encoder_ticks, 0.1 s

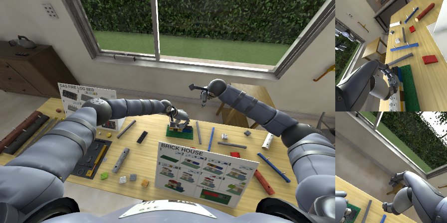R joints 55 40 -63 96 33 -77 62, 616 -212 245, 0 0 -100, 98 -19 0, 54, tips 15 12 124, 24 81 125, 7 81 126, -10 40 66, -22 40 59. L joints 70 7 -109 63 101 -29 -30, 536 -90 104, -1 0 -100, -23 97 0, 25, tips 15 -27 124, 23 -67 125, 7 -67 124, -10 -43 56, -22 -42 50. Torso joints 841. Base. Head 0 52. Camera 126 0 766, 62 0 -78, 0 -100 0
2677,2508,1334,3142,2420,1175,2751,54,15,12,124,24,81,125,7,81,126,-10,40,66,-22,40,59,2846,2128,813,2762,3192,1723,1708,25,15,-27,124,23,-67,125,7,-67,124,-10,-43,56,-22,-42,50,841,0,0,2048,2049,2635

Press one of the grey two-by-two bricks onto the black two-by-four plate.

2677,2508,1334,3142,2420,1175,2751,54,15,11,124,24,81,125,7,82,125,-10,41,65,-21,40,59,2894,2110,722,2798,3064,1802,1998,10,21,-70,102,20,-42,115,5,-46,115,-10,-43,56,-22,-42,50,841,0,0,2048,2048,2635
